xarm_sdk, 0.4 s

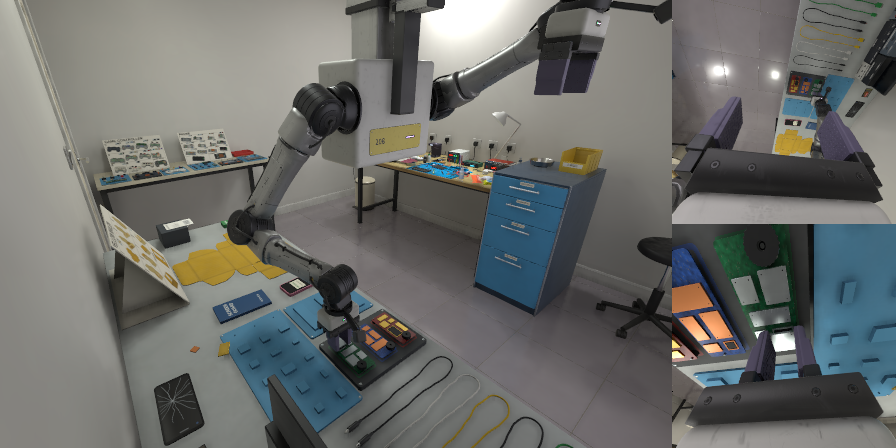R 238 -331 844, 0 0 -100, 3 -100 0, 26. L 508 -52 1435, 0 0 -100, 0 -100 0, 94. Base. Camera 752 -704 1449, -74 54 -40, 59 80 -2
right.set_servo_cartesian([238.4, -331.4, 843.7, -179.9, 0.1, 1.7])
right.set_gripper_position(236)
left.set_servo_cartesian([507.9, -51.9, 1435.2, -180.0, 0.1, 0.0])
left.set_gripper_position(850)
base.move(0.0, 0.0, 0.0)

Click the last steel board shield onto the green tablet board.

right.set_servo_cartesian([238.8, -332.3, 835.0, -179.1, 0.2, 1.7])
right.set_gripper_position(372)
left.set_servo_cartesian([507.9, -51.9, 1434.9, -180.0, 0.1, 0.0])
